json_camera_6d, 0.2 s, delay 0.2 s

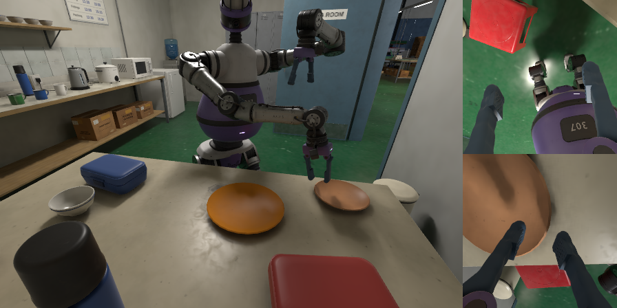R 308 79 746, 17 94 30, -73 -8 68, 38. L 285 -299 866, 0 90 44, -85 24 -47, 100. Camera 454, 0 -90 -44
{"right": {"position": [0.308, 0.079, 0.746], "rotation": [-0.660, 0.338, -0.672, -0.731, -0.080, 0.678], "gripper": 0.038}, "left": {"position": [0.285, -0.299, 0.866], "rotation": [0.531, 0.375, -0.760, -0.847, 0.238, -0.475], "gripper": 0.100}}

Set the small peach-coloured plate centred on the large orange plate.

{"right": {"position": [0.312, 0.105, 0.751], "rotation": [-0.660, 0.337, -0.672, -0.729, -0.069, 0.681], "gripper": 0.037}, "left": {"position": [0.285, -0.299, 0.866], "rotation": [0.531, 0.375, -0.760, -0.847, 0.237, -0.475], "gripper": 0.100}}
